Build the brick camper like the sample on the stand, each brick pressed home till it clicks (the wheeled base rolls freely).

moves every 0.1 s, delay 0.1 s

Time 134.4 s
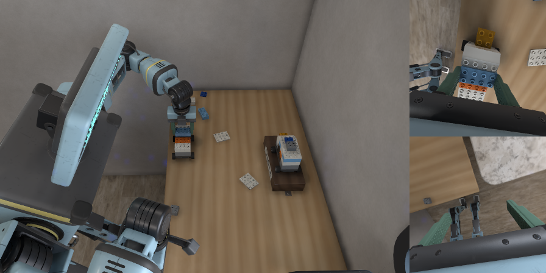C548 R472695323499600500493500400110e441654254 L477745476499600500600501502063e419683526

hold
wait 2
L499501500
L499503501
L499505502
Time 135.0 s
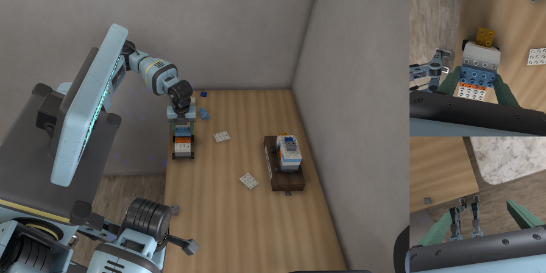C548 R472695323499600500493500400110e441654254 L477744476500600500600500502063e419683526

L499507501
L499509500500499501500
L499513499
L499516500
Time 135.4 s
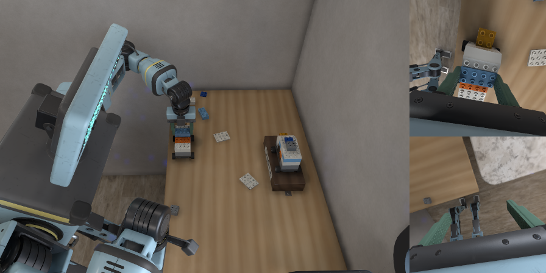C548 R472695323500600500493500400110e441653254 L477745476500600500600500503063e418683526

L498515501
L498515501499500502500
hold
hold
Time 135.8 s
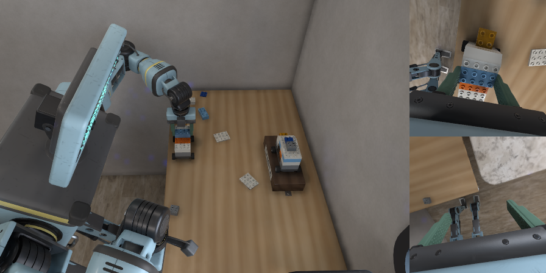C548 R472695323500600500493500400110e441654254 L477746476500600500600500503063e419683526

L499508502500500501500
L499502502500500501514
L500500502
hold
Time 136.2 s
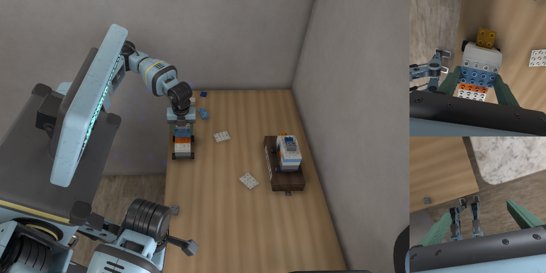C548 R472695323499600500493500400110e441654254 L477746476500600500600500503065e418683526

hold
L499498499
L500489500
L500479502
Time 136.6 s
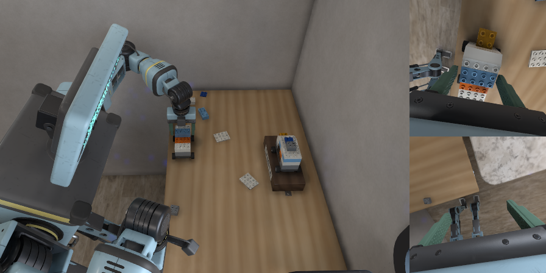C548 R472695323500600500493500400110e441654254 L477746476499600500600501503077e418683526

L500470513
L501468527
L502480544
Re500500500 L503496556500501500500e472507502
